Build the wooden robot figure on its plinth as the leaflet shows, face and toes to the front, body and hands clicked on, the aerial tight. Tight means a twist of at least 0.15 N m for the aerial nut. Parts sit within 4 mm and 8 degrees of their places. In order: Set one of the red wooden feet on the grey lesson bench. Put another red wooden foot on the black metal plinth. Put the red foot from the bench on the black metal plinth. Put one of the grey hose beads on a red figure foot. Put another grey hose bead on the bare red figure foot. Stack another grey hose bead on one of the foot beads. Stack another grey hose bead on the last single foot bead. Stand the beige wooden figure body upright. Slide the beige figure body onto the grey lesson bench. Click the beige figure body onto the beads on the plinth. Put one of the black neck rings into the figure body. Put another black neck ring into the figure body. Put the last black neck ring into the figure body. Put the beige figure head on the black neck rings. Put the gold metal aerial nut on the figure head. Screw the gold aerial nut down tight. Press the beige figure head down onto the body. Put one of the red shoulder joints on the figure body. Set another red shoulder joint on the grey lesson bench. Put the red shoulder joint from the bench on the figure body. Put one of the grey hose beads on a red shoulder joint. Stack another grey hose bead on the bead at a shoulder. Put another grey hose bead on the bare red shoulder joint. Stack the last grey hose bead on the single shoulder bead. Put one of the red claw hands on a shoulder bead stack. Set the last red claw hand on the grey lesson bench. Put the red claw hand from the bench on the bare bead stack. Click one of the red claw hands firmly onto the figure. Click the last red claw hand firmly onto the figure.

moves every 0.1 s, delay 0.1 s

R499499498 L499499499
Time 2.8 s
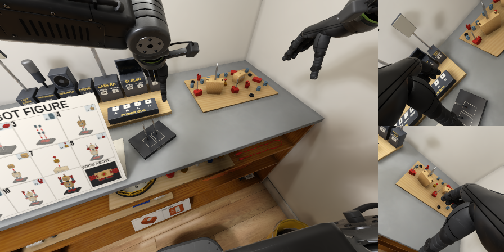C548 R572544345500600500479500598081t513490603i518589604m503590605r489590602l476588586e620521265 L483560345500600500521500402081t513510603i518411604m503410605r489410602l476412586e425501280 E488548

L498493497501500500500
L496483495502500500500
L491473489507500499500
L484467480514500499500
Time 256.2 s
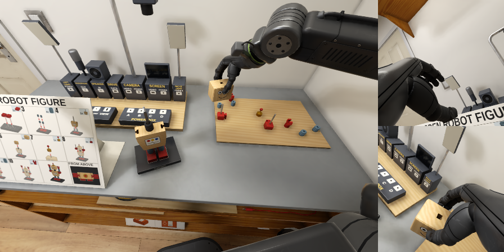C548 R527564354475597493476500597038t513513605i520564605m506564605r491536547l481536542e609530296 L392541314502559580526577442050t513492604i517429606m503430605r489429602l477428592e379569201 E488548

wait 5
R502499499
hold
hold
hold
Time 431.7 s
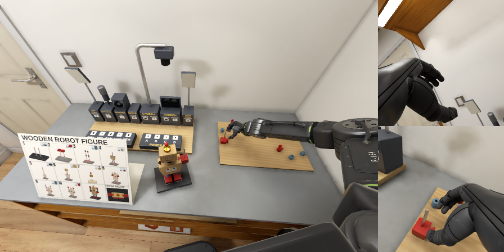C548 R556656380461592502507500600039t513514604i520565605m506565605r492534556l482533550e602570304 L392541314502559580526577442050t513492604i517429606m503430605r489429602l477428592e378569201 E488548

R486526500501501500500
R489525500
R493521499
R497518499
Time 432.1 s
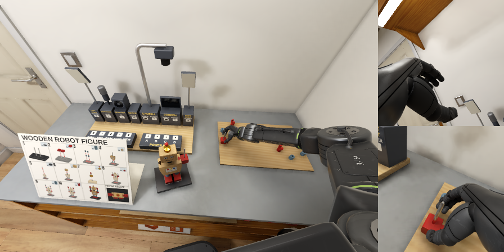C548 R551665380461592503508500600039t513514604i520565605m506565605r492534556l482533550e598577305 L392541314502559580526577442050t513492604i517429606m503430605r489429602l477428592e379569201 E488548

R499516499
R500511499
hold
R500501499
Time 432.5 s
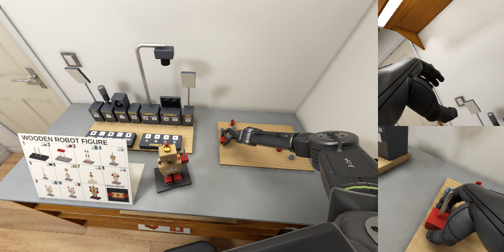C548 R551670380461592503508500600039t513514604i520565605m506565605r492534556l482533550e594582305 L392541314502559580526577442050t513492604i517429606m503430605r489429602l477428592e378569201 E488548

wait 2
Rt500503500i500497500m500497500
Rt500505500i500495500m500495500
Ri500495500m500495500
Rt500504500i500495500m500495500
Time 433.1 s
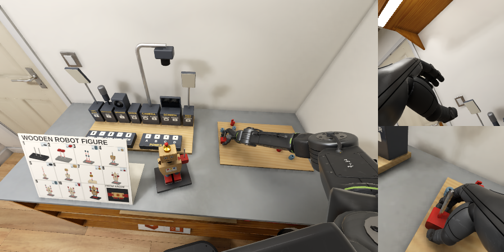C548 R551670380461592503508500600034t513516604i520563605m505563605r492534556l482533550e594583305 L392541314502559580526577442050t513492604i517429606m503430605r489429602l477428592e378569201 E488548

Rt500503500i500495500m500495500
Rt499500500i500494500m500495500
Rt500504499i500498499m500498499
Rt501514497i499495498m500495498r500500498l500501499
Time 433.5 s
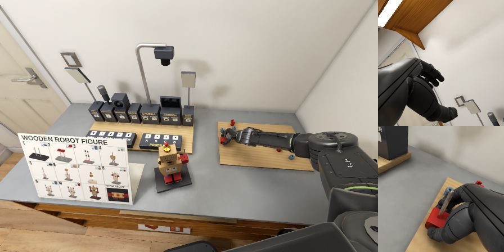C548 R551670380461592503508500600027t513518604i520558606m506558606r492534556l482533550e594583305 L392541314502559580526577442050t513492604i517429606m503430605r489429602l477428592e378569201 E488548

Rt502523493i499492497m499492496l500500498
Rt502524493i499490497m499490496r500500497
R500498499i499488497m499489496l501500498
R500491498r500500498l501500498
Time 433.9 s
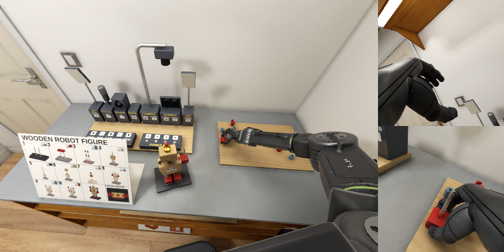C548 R551670380461592503508500600025t513520604i520558605m505558605r492534554l482533548e594583305 L392541314502559580526577442050t513492604i517429606m503430605r489429602l477428592e378569201 E488548

R498483494r500500498e509487500
R492484478500499500500r500500498l500500498
R484489460499498500500
R478495444499497500500r500500498l500500498
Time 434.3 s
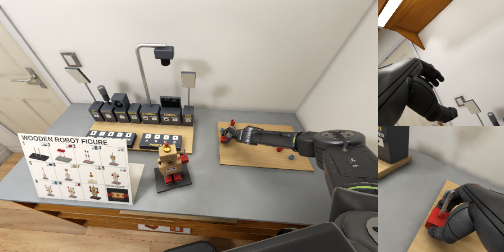C548 R550666378461592503508499600025t513520604i520557605m505557605r492533551l483533546e597580304 L392541314502559580526577442050t513492604i517429606m503430605r489429602l477428592e379569201 E488548

R475497437500496500500
R473499433501495501500
R472500433501495501500r500501498l500501499
R472500432500495501500e512509479
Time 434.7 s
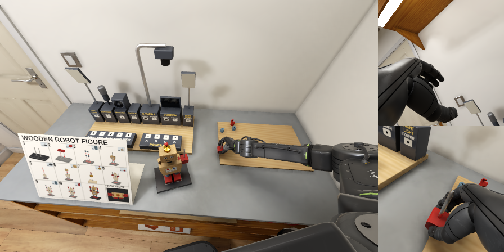C548 R542665359462592502504500600025t513520604i520557605m505557605r492533549l482533544e605583294 L392541314502559580526577442050t513492604i517429606m503430605r489429602l477428592e378569201 E488548

R472501432499495501500e508508483
R473502433499496500500e505509485
R474503437500496500500e502513486
R480506451500497501500
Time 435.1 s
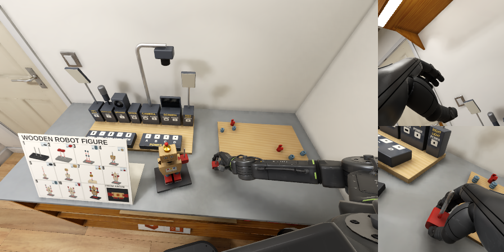C548 R533665337461592500499500600025t513520604i520557605m505557605r492534548l482534543e609586288 L392541314502559580526577442050t513492604i517429606m503430605r489429602l477428592e378569202 E488548

R487509468500497501500
R493512482
R496513490
R498513493
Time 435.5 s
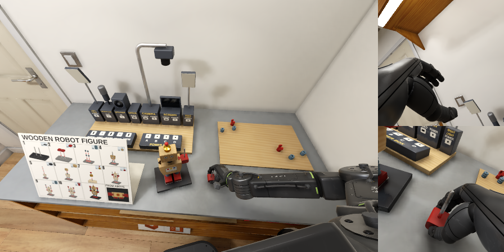C548 R527668325461592499496499600025t513520604i520557605m505557605r492534548l482534543e608590285 L392541315502559580526577442050t513492604i517429606m503430605r489429602l477428592e378569202 E488548

R499511496
R501508498
hold
hold
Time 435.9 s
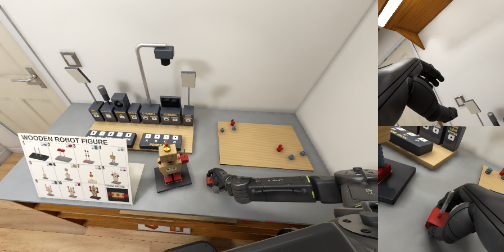C548 R526672323461592499496500600025t513520604i520557605m505557605r492534548l482534543e607592284 L392541314502559580526577442050t513492604i517429606m503430605r489429602l477428592e378569202 E488548

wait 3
Lt500502500i500498500m500498500r500501500
Lt500507501i501491501m501494501r500513496l501505501
Lt500514500i502487500m501487501r501532480l503524496
Lt500516499i502488499m502484500r502533465l506539477
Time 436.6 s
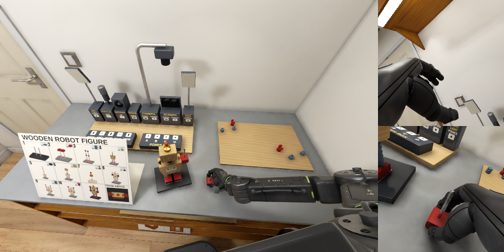C548 R526672323461592499496500600025t513520604i520557605m505557605r492534548l482534543e607592284 L392541315502559580526577442060t512497605i518423606m504426606r489438600l478431592e378569202 E488548

Li502490498m501487499r504521463l505531462
Lr502506474l503513465
Ll500501483
Lr500500495l500499494
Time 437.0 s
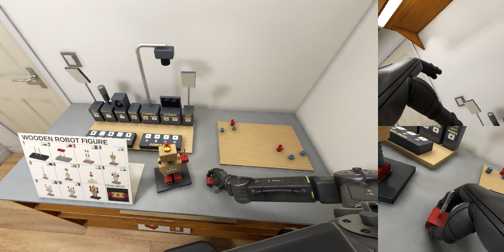C548 R526672323461592499496500600025t513520604i520557605m505557605r492534548l482534543e607592284 L392541315502559580526577442081t512510603i520411604m505411605r492466559l482468554e378569202 E488548

Rt502518495i499491498m500492498r500501500l500501500 Lt500494501i500503501m500504500l500499497
Rt500506499i500497499m500497499 Lt500488501i500508501m500509500
Rt500499500i500501500m500501500r500499500l500499500 Lt500485501i500511501m500513500
Rt500499500i500501500m500501500r500499500l500499500 Lt500488500i500512500m500513500
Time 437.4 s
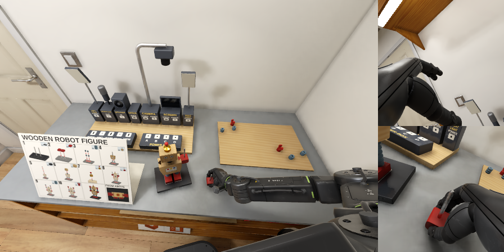C548 R526672323461592499496500600026t513519604i520558605m505558605r492535548l482535543e607592284 L392541315502559580526577442072t513502605i520417606m505417605r492466556l482467550e378569202 E488548

Rt500499500i500502500m500502500 Lt500489500i500511500m500513500
Rt500498500i500502500m500502500 Lt500494500i500511500m500511500
Rt500497500i500503500m500503500 Lt500494500i500505500m500505500
Li500505500m500503500
